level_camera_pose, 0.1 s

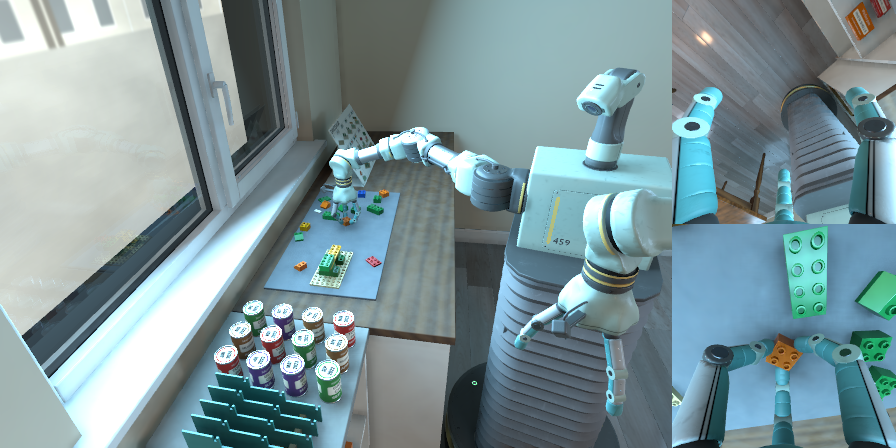R -16 812 1383, 0 100 0, 84 0 54, 28, tips 0 -21 144, 21 10 145, -21 10 145. L 335 522 435, 0 100 0, -89 0 45, 142, tips 0 82 147, 71 -41 147, -71 -41 147. Base. Camera 841, -4 51 86, 100 7 0
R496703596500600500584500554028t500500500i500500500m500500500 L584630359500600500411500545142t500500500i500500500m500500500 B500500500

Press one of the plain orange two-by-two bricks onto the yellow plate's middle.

R495698593500600500589500546013t500520490i471485481m530485481
